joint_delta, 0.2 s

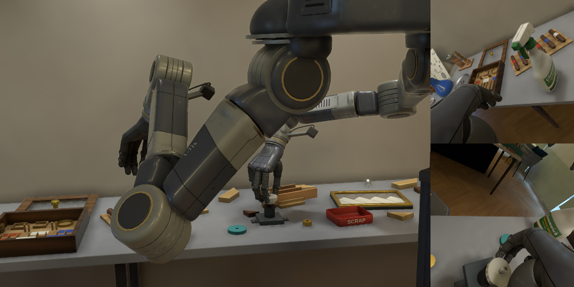R joints 37 69 -91 62 109 -75 -86, 508 -141 73, -1 -1 -100, -24 97 0, 38, tips 15 20 124, 24 72 125, 6 73 125, -10 40 64, -21 39 58. L joints 68 50 -64 125 42 -98 28, 429 259 225, 0 0 -100, -100 0 0, 96, tips 15 12 123, 21 -106 124, 4 -106 125, -13 -107 122, -28 -104 102. Torso joints 564. Base. Camera -469 762 487, 79 -58 -20, -60 -80 -3

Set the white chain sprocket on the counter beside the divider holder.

R501504503505501496506485t501513498i499493499m500495499r500500497l501500498 B500500500
